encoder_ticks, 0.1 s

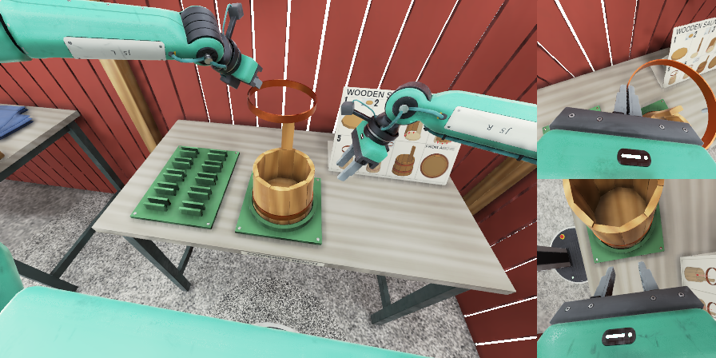R joints 98 45 -97 108 -74 68 -29, 554 -124 989, -1 37 -93, 100 -1 -1, 44. L joints 124 40 -117 103 -100 41 41, 705 133 1137, 67 -34 -66, -50 -86 -7, 2. Torso joints 599. Base. Camera 131 12 1389, 66 10 -74, 15 -99 0
3169,2561,941,3275,1208,2823,1714,44,3454,2503,714,3225,914,2514,2514,2,599,0,0,2048

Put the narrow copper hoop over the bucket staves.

3168,2561,941,3276,1207,2823,1714,44,3470,2523,710,3334,832,2537,2635,0,599,0,0,2048
